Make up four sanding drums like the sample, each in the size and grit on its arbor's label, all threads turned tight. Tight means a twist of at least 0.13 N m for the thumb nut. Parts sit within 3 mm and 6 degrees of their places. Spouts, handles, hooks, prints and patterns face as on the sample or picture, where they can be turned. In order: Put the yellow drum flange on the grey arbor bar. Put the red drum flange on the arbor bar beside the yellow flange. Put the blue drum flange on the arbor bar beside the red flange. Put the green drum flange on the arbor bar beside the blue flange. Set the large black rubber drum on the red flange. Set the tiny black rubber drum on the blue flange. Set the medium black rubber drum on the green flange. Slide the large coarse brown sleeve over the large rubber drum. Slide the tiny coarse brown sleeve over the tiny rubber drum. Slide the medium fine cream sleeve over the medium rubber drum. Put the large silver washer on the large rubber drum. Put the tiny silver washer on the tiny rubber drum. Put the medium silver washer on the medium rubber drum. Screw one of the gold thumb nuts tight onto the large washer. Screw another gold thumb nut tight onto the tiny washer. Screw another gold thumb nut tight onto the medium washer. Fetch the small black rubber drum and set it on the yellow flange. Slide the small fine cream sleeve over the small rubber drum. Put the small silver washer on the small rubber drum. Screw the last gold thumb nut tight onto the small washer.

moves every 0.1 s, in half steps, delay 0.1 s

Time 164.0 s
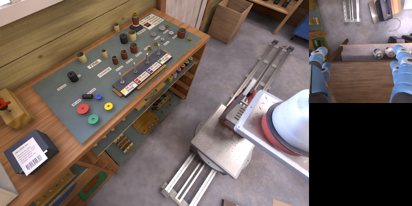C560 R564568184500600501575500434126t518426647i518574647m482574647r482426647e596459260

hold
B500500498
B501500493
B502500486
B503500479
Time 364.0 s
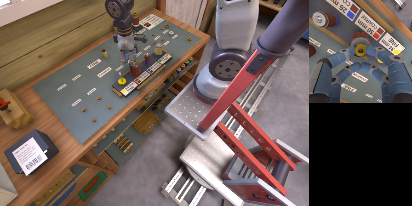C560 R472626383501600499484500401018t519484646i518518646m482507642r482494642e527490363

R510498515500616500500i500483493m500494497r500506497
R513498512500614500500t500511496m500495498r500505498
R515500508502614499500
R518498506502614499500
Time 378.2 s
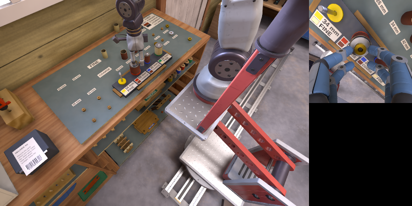C560 R481626383501600500475501597028t519478646i518522646m482522646r482478647e533488362

R490500513500390500500
R492500509500428500500
hold
hold
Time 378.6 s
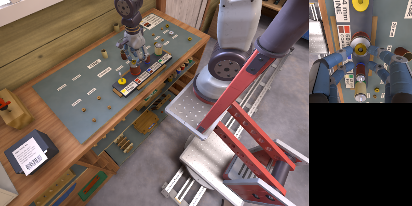C560 R480626386501600500422501563028t519478646i518522646m482522646r482478647e532489363

hold
R502500499500506500500t500503500i500497500m500497500r500503500
R502500499500510500500t500506500i500494500m500493500r500505500
R502500499500512500500t500509500i500490500
R502500499500512500500t500504500i500499500r500505500
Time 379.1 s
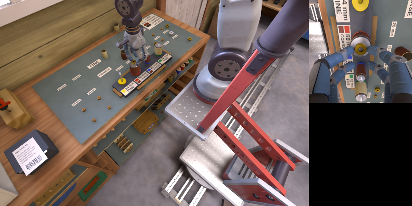C560 R480626386501600500424501565024t519481646i518520646m482519646r482480647e532488363

R502500499500512500500t500499500i500501500m500495500r500505500
R502502499500514500500r500505500
R502502496500524500500t500512496i500483494m500487495r500513495
R502500496500532500500t500523490i500468485m500475486r500525486
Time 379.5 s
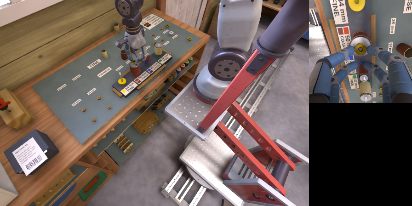C560 R480626385501600500431501572023t519481647i518520647m482513647r482486647e532488363

R503500495500536500500t500529485i500459477m500467478r500533478
R503500495500538500500i500461477m500474482r500526482
R503498495500538500500t500527486i500462478m500475484r500525484
R502498496500538500500r500525485
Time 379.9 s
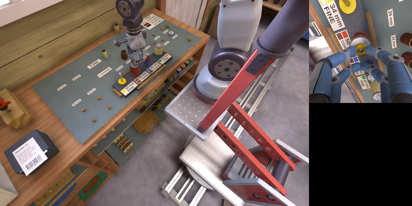C560 R481627384501600500451501587016t518485646i518517646m482505642r482495642e533488363

R502498496500536500500t500526487
R500498494500536500500
R500498494500538500500
R500498494500536500500i500463479m500476485r500524485
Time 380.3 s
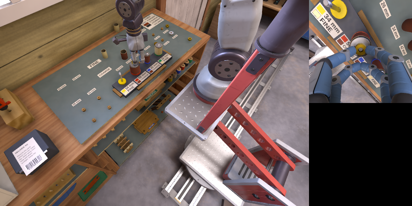C560 R481627383501600500476501597016t518485646i518517646m482505642r482495642e533488362

R500498497500528500500
R500498497500518500500t501525487i500464480m500477486r500523486
R500498497500514500500
R500500497500514500500
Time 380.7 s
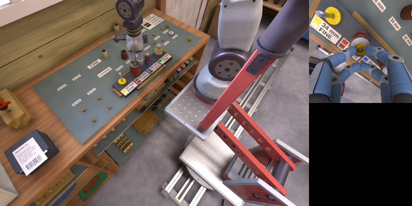C560 R481626382501600500497500600016t518485646i518517646m482505642r482495642e533488362

R499500498500514500500
R499498498500512500500
R499498498500512500500i499465481
R500498497500514500500
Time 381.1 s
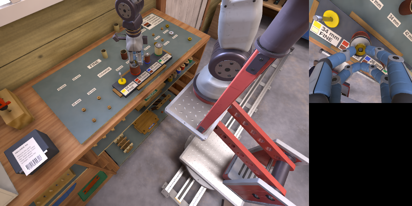C560 R481626382502600499506500600016t518485646i518516646m482505642r482495642e533488362

R500500497501514502500
R502500499501514502500
R500498500500512500500
R499498498500512500500
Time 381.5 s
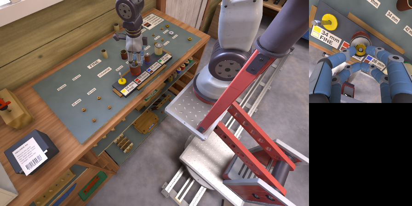C560 R481627381501600500515500599016t518485646i518517646m482505642r482495642e533488361

R499500498500514500500i499465481
R500500500500498500500i499465481
Ri499465481
Ri498465481
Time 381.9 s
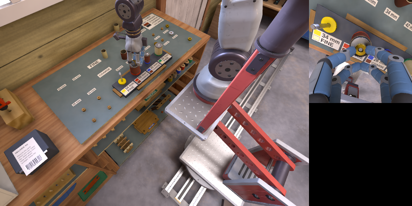C560 R481627381501600500520500598016t518485646i518517646m482505642r482495642e533488361

R500500500500500500500i498465481
Ri498465481
Rt501517493i499476489m500485492r500515492
Rt500504498i500494498m500496498r500504498
Rt500499500i500500501m500501500r500499500
Ri500501500
Rt500499500
Rm500500499r500500499
Rt500497500i500503500m500503500r500497500
Rt500493500i500506500m500511502r500489502
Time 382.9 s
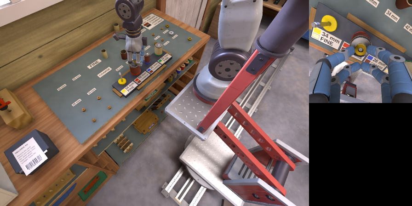C560 R481626381501600500518500598021t518482647i518519647m482507643r482492643e533488361

Ri500506500m500513503r500488503
Rt500497500i500503500m500512503r500489503
Ri500500499r500493502
Ri500499500m500504501r500496501
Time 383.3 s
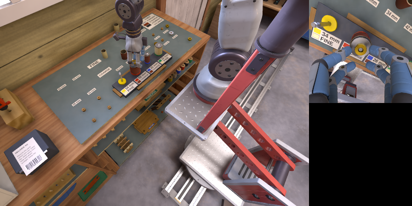C560 R481627381501600500518500598033t518476647i518525647m482520646r482481646e533488361

Ri500499500r500497501
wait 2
R501484504m500501501
R503472513500496500500
R509472532500472500500m500501500
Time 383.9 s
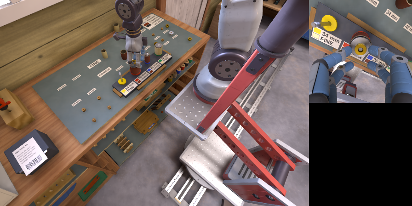C560 R481625381501600500518500598031t518476647i518523647m482522646r482477647e534488361

R513484552500442500500
R519492568500418500500
R522498576500406500500
R522502578500400500500
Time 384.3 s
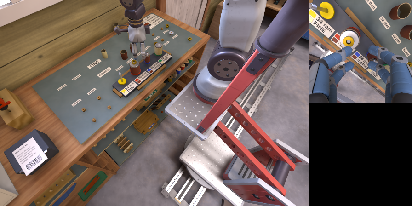C560 R484621391501600500481500598031t518476647i518523647m482523646r482477647e538487363

R522504578500400500500
R522506578502398499500
R522506578502398499500
R522508578500398500500
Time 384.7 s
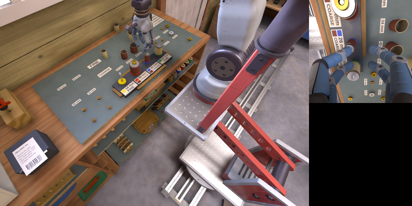C560 R489622408501600499420501560031t518476647i518523647m482523646r482477647e538488371

R522510578500398500500
R522510578500398500500
R521512577502400499500
R522518576503400500500
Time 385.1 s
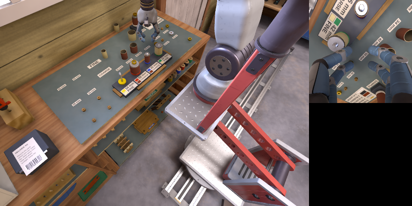C560 R493624424500600499400500491031t518476647i518523647m482523646r482477647e537491380

R521524574501400502500
R519530565500406500500
R514534554500416500500
R510532536500434500500
